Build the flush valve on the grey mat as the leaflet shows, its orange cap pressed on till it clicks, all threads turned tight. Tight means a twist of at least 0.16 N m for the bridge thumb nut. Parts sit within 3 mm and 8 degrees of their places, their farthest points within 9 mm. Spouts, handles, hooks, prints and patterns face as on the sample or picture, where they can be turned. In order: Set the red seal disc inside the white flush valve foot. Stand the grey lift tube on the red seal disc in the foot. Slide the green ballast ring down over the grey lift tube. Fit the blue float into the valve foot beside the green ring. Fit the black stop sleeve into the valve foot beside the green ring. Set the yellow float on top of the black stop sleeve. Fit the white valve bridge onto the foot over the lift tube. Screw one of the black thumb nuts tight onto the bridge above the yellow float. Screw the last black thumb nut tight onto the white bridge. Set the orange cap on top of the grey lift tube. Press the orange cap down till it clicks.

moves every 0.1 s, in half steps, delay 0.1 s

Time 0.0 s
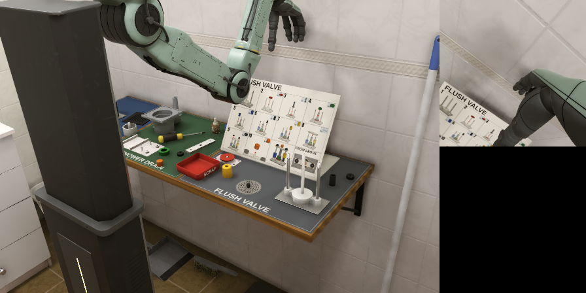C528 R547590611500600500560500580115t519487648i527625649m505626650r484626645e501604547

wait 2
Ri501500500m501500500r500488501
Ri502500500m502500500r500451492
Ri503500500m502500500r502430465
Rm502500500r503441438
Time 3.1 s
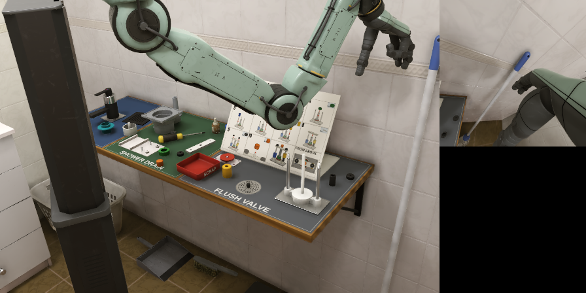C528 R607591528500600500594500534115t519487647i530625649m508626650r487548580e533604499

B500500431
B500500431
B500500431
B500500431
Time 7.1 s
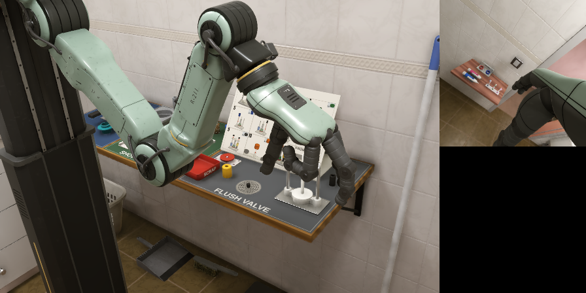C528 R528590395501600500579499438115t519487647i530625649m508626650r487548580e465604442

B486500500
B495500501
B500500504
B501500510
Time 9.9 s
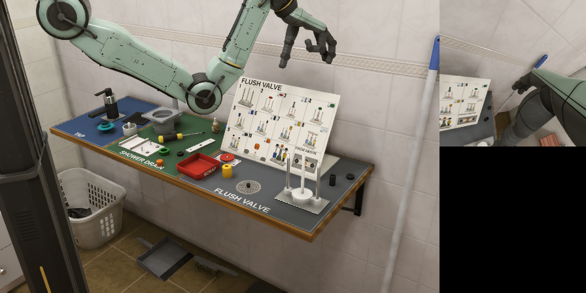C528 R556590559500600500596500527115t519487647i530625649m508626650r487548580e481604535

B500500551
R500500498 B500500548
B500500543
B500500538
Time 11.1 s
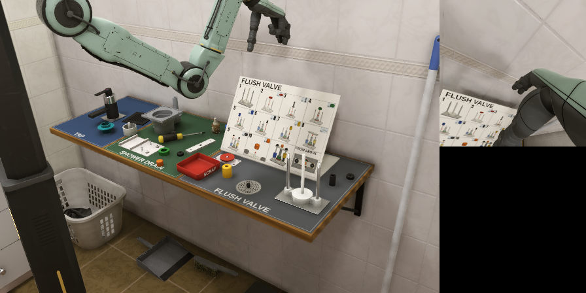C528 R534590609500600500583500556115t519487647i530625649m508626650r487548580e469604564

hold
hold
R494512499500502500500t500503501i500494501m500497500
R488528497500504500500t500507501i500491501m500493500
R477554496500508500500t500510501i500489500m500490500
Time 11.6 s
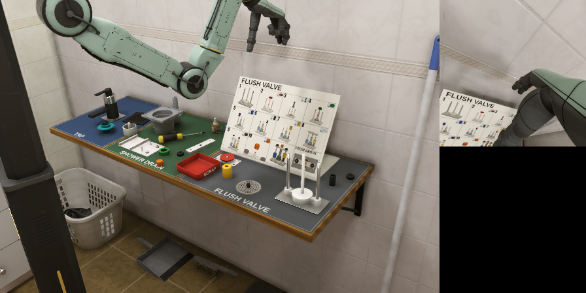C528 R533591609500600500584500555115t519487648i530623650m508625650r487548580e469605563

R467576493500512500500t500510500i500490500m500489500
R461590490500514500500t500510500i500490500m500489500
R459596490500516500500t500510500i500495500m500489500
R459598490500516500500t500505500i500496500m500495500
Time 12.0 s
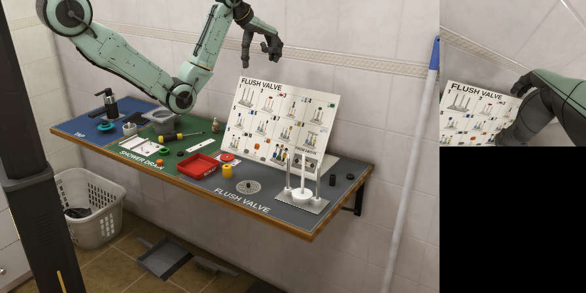C528 R527607607500600500588499548091t520500649i530609650m508612650r487548580e457617560

R459598490498516500500t500505500i500497500m500496500
R459598490498516500500t500508500i500495500m500496500r500500499
R459598492500514500500t500501500i501500500m500499500r499500500
R459598490500514500500t500503500i500498500m500498500r499500500
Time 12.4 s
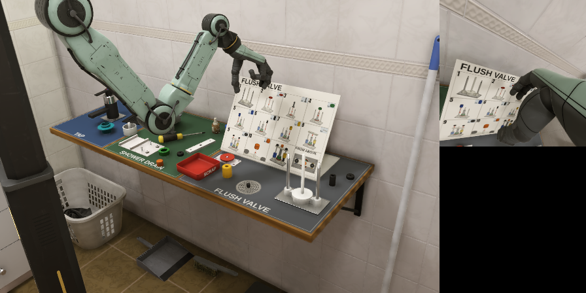C528 R518629605500600500593500536076t520508649i530604650m508605650r487549580e440630552

R459598490500516500500t500498500i500501500m500501500r500500501
R457598491500516500500r501500500
R457598491500516500500t500498500
R459598490500516500500
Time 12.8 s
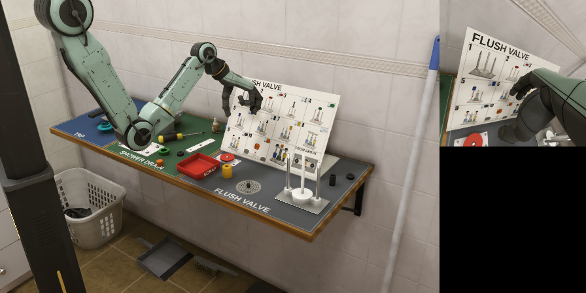C528 R508651603500600500597500525075t520509649i530603650m508604650r486548580e424638543

R461598490500514500500
R463592492500514500500
R465582492500514500500
R473560495500510500500
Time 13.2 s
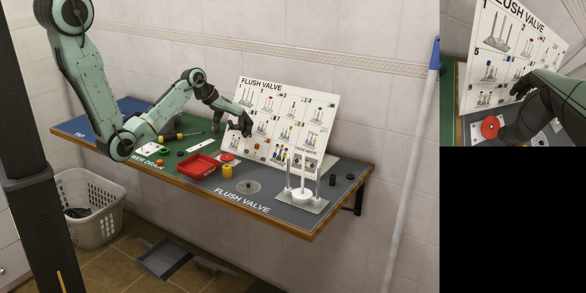C528 R499673601500600500599500513076t520508649i530604650m508604650r487548580e412641535

R484536498
R494516499500502500500
hold
hold
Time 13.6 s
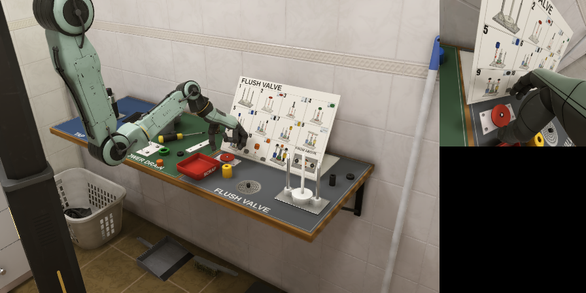C528 R495682600501600500600499508077t520508649i530604650m508604650r487548580e408642531

hold
hold
R500510500t500501500i500499500m500498500
R500522500t500505500i500496500m500495500
R500530502502500502500
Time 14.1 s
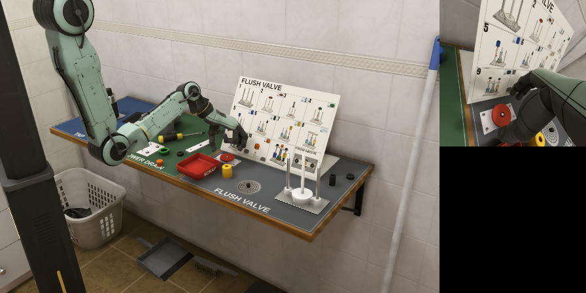C528 R495684600500600500600500508075t520509649i530603650m508603650r487548580e408642531

R500532502t500504500i500495500m500495500
R500530500t500504500i500495500m500495500
R500526500t500504500i500495500m500495500
R500518500t500504500i500495500m500495500
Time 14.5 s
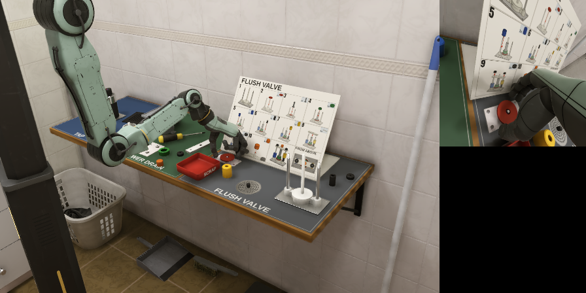C528 R495690601499600500600501508063t520514649i530597650m508597650r487548580e408642531

R500512500t500504500i500495500m500495500
Rt500504500i500495500m500495500
R500500500t500504500i500495500m500495500
Rt500504500i500495500m500495500
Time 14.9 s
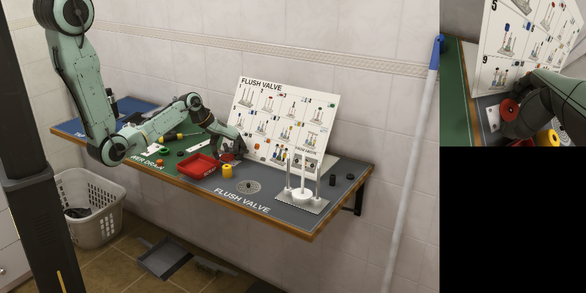C528 R495693601500600501600500508052t520519649i530591650m508591650r487548580e407642531

Rt500499500i500495500m500499500
Rt500502500i500499500m500499500
Rt500507499i500498499m500498499r500500498
Rt501512498i500497499m500496498r500500496
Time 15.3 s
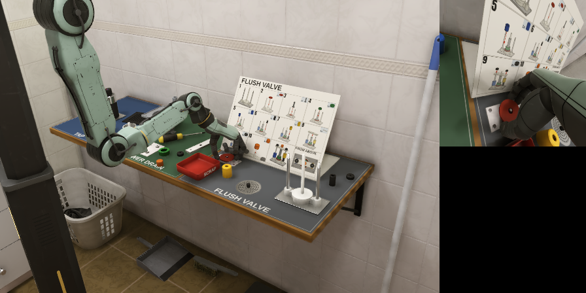C528 R495693601500600501600500508051t520518649i531588650m508589650r487548580e407642531

Rm500495498
R500498500t501511499i499494500m500494499r500500496
R500486500t500510499i499494499r500500497
R502470498r500500497
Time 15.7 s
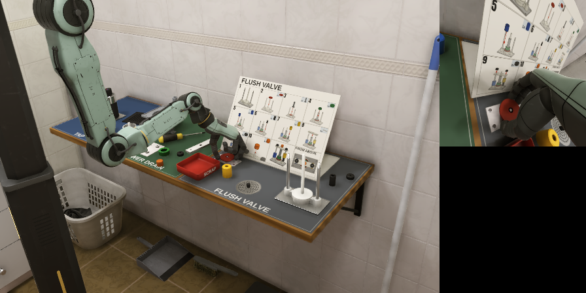C528 R495692601500600500600500508048t520521648i531588650m508589650r487549575e407642531

R509444489500496500500r500500497
R522426476500490500500
R539430454500482500500t501511499r500501497
R555444434498474500500
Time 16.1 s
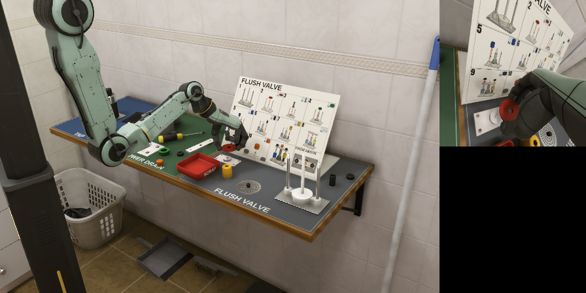C528 R499679597500600501599500514048t520520649i531587650m508588650r487549571e408642531

R563452427498472500500
R565452427500472500500r499501498
R562452425500472500500
R562452425500472500500
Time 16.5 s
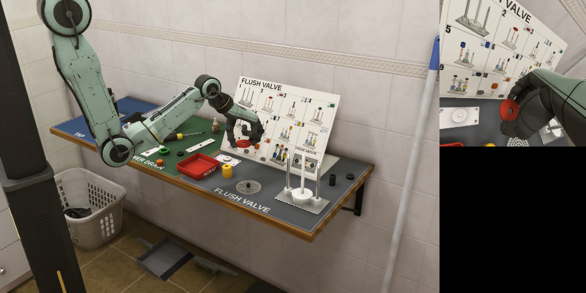C528 R513668580499600501594500535048t520520649i531587650m508588650r486550569e413642530

R562454425498472500500r500502499
R562454425498470498500
R562452425500470498500
R562452425500472500500
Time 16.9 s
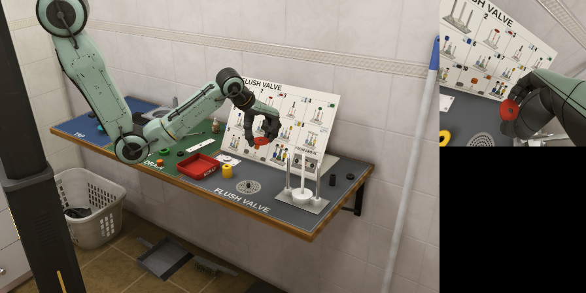C528 R526657563500600500583500555048t520520649i531587650m508588650r486552567e427639529

R564452425498472500500
R564452425498472500500
R564456425500472500500
R564466425500470500500
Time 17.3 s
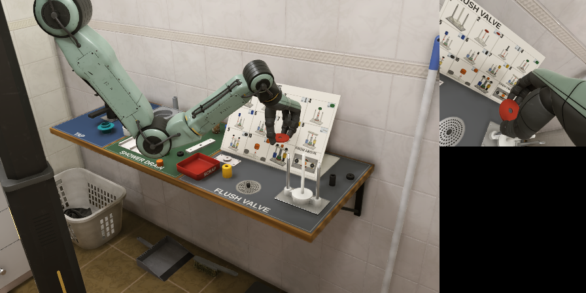C528 R541647547500600500569500573048t520520649i531587650m508588650r486552567e446632523

R559494429498470500500
R552522438498472500500
R534530460500480500500
R518524480500488498500
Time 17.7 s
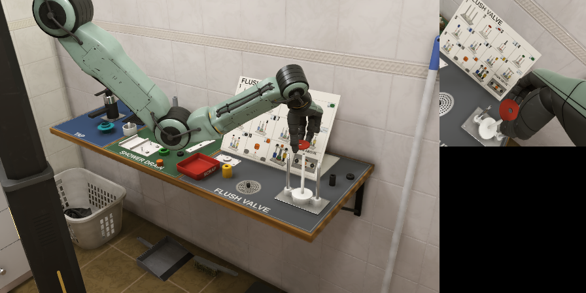C528 R553647532499600500551500586048t520520649i531587650m508588650r486552567e462622515

R505514493500494498500
hold
hold
R500500500
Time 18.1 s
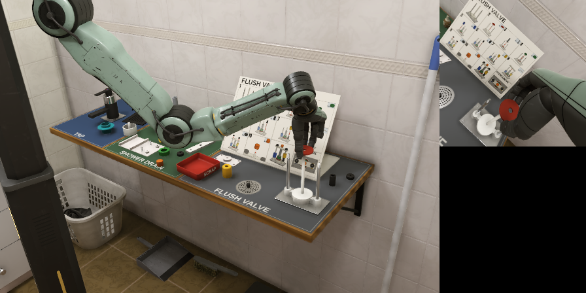C528 R554650530500600500547500588048t520520649i531587650m508588650r486552567e464620513

hold
R500504502
R500510504498500498500
R500514504
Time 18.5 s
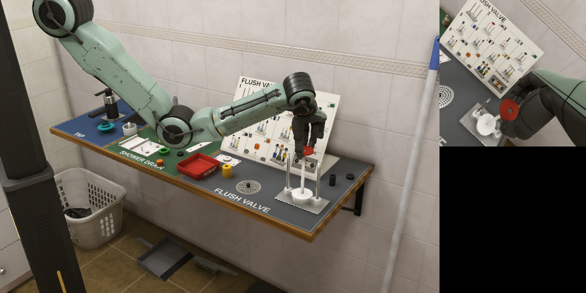C528 R555650530500600500548500588048t520520649i531587650m508588650r486552567e464620513

R498516502
R500520500
R500524500
R500532500
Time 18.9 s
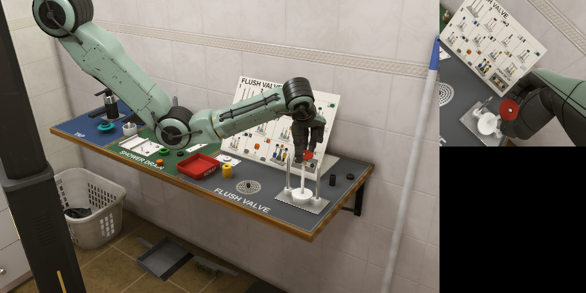C528 R555655531500600499547500588048t520520649i531587650m508588650r486552567e463621514

R500546500
R500556500
R500560500498500500500
R500558502492500501500
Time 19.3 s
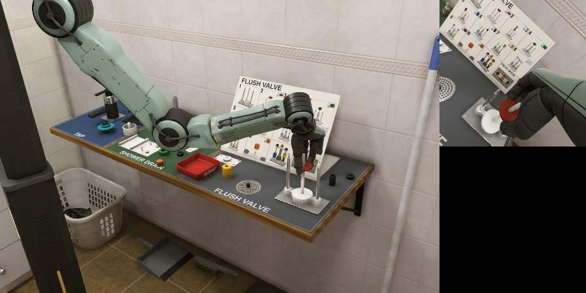C528 R555665531500600499547501588048t520520649i531587650m508588650r486552567e461622514

R500552504484500502500
R501546506480500502500
R501540506480502502500
R500532504482502504500
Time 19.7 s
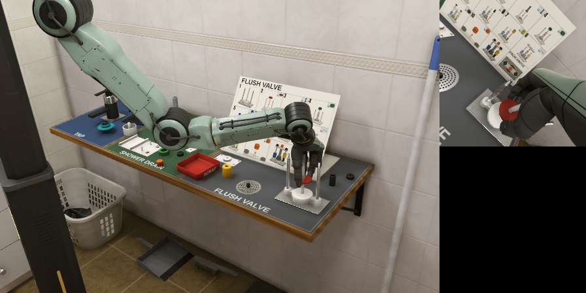C528 R555677531498599487547512587048t520520649i531588650m508588650r486552567e461623517

R500522502488500503500
R500512502494500501500
hold
hold
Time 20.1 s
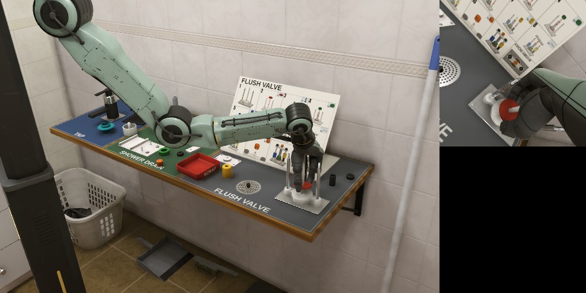C528 R555681531496598480548520586048t520520649i531587650m508588650r486552567e461622519

hold
hold
Rt500506500i500498500m500497500
Rt499500500i500499500m500499500
Rt500499500i500501500m500501500
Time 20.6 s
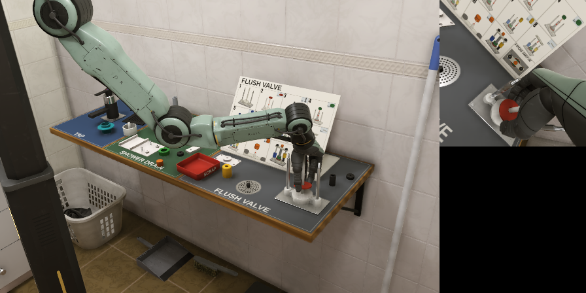C528 R555681531496598480548520586049t520520649i531588650m508588650r486552567e461623519

hold
Rt500499500i500501500m500501500
Ri500502500m500501500
Rt500496500i500505500m500505500r500500501
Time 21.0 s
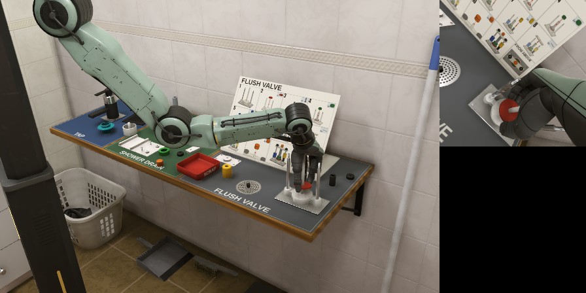C528 R555681531496598480548520586052t520518649i531589650m508590650r486552567e461623519

Rt500497500i500505500m500506500r500498505
Rt500499500i500504500r500499506
Rt500501500r500499506
Rr500499506
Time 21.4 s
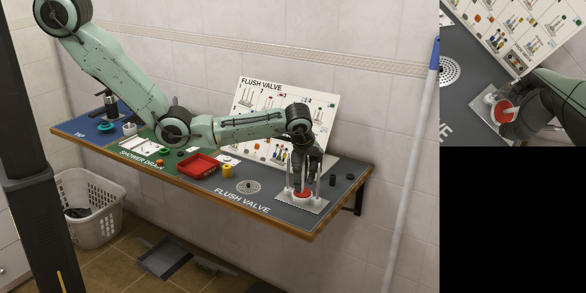C528 R555681531496598480548520586060t520516649i531594650m508595650r486551572e461623519

Rr500498505
Rt500501500r500498504
Rr500499503
hold
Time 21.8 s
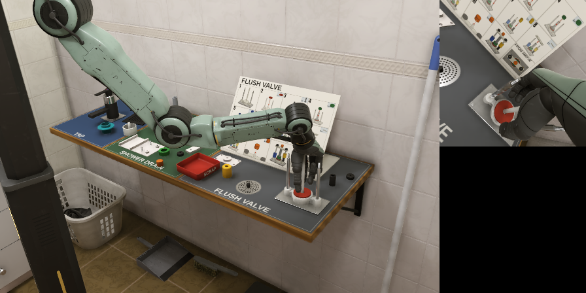C528 R555681531496598480548520586059t520517649i531595650m508596650r486549578e461623519

R500492500t500504500i500497500m500496500
R500480500t500505500i500495500m500494500
R500456500t500505500i500495500
R500428500t500505500i500496500m500496500
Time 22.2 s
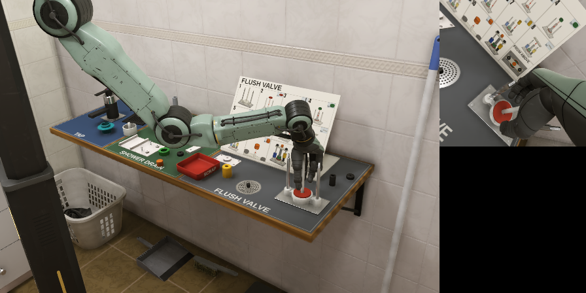C528 R555678531496598480548520586051t520520649i531591650m508591650r486548580e461623519

R500408500t500504499i500498500m500498499r500500499
R500398500t499500500r501500500
R496394504t500501500i500499500m500499500
R493396511500498500500
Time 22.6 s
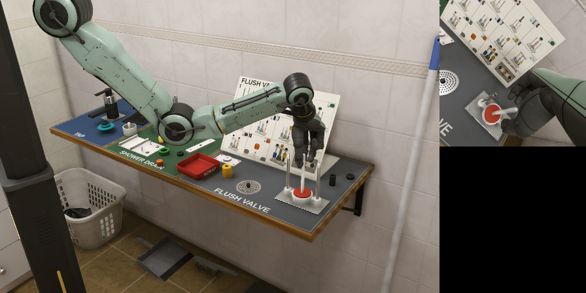C528 R555657531497598480548519586045t520524649i531589650m508588649r487549580e464621519

R479420532500496500500t500501500
R458460563502494502500r499500500
R443490585502490500500
R439504591502490500500
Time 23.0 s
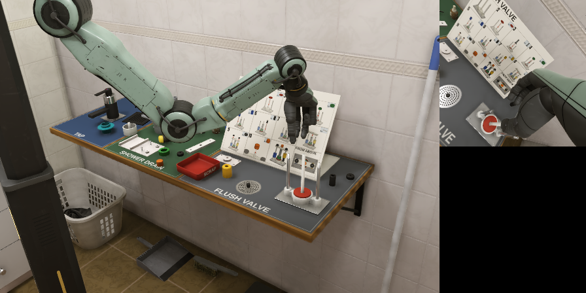C528 R548643541499598481545518588044t520524649i531588650m508588650r487548580e465620522

R439510591502490500500
R441512589502490500500
R441510589504490498500
R441510589504490498500
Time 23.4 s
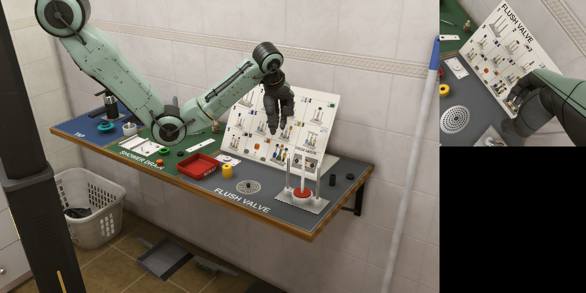C528 R535645561502598482538516591044t520524649i531588650m508588650r486548580e455626530

R441512589504490500500
R441510589504490500500
R441510589504490498500
R441510589504490498500
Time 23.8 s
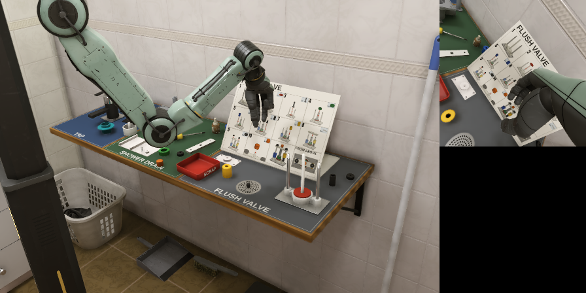C528 R522647581505599484531514594044t520524649i531588650m508588650r486548580e446631537

R441510589504490500500
R441510589504490500500
R441510589504490498500
R441510589504490498500
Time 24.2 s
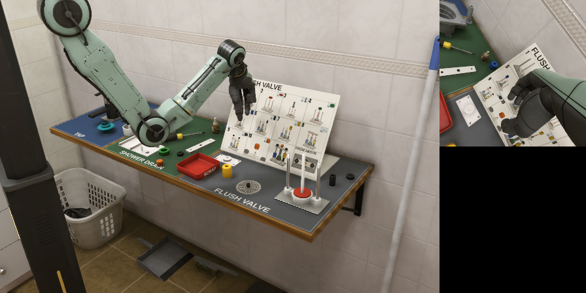C528 R509649602508599486524511596044t520524649i531588650m508588650r486548580e439633543

R441510589504490498500
R441510587504490498500
R441510587504490498500
R441510589504490498500
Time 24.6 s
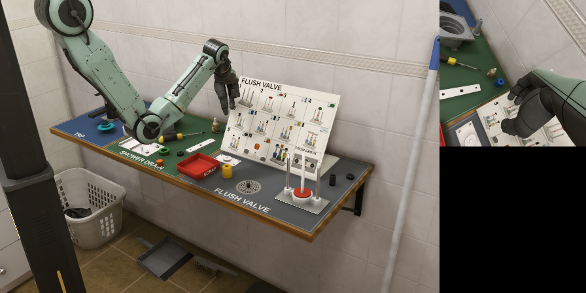C528 R496652621511599489517509598044t520524649i531588650m508588650r486548580e433634549

R441510589504490498500
R441508589504490498500
R441510589504490500500
R441510589506490499500
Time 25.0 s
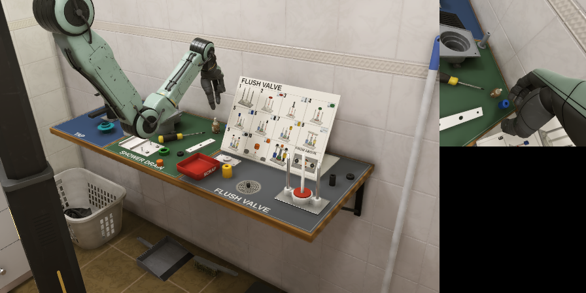C528 R483654642513599491509508599044t520524649i531588650m508588650r486548580e429633556

R443510587506490497500
R443508587504490498500
R441510589504490498500
R443510588504490498500
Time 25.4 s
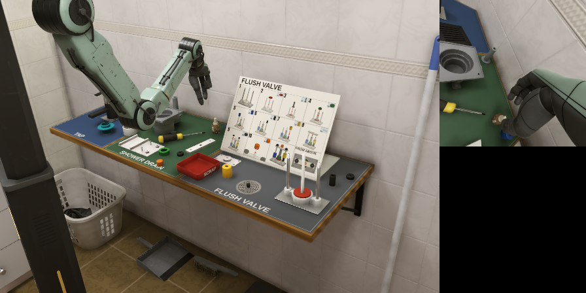C528 R470656662515599494502505600044t520524649i531588650m508588650r486548580e426630565

R443510588504490498500
R441508589506490497500
R441508589506490497500
R443508588506490497500
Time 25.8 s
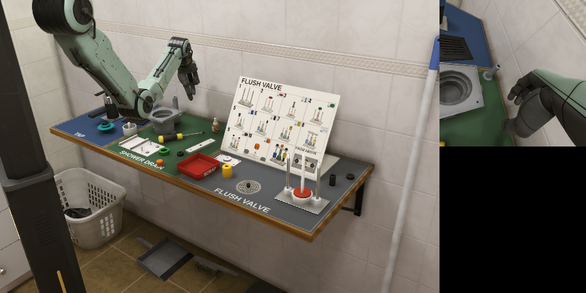C528 R456659682518598497494504600044t520524649i531588650m508588650r486548580e422625575

R443508588504490498500
R443510588504490498500
R445508586506490497500
R448508580506490499500
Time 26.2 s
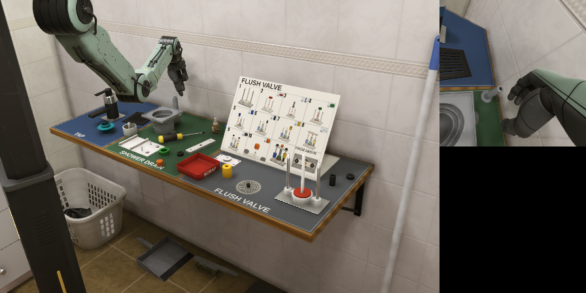C528 R443661702520598500487502599044t520524649i531588650m508588650r486548580e419617588

R458506563504492500500
R474504541
R488500523504498500500
hold
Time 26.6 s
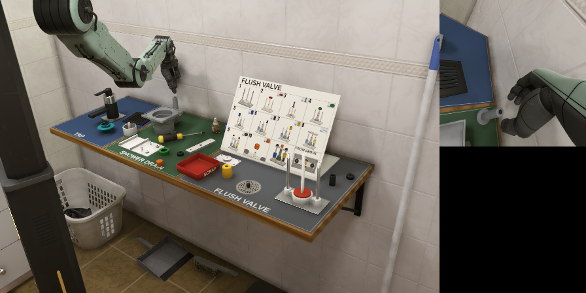C528 R435663714520598503482501598044t520524649i531588650m508588650r486548580e416607599

hold
hold
hold
R500516500t500504500i500497500m500496500
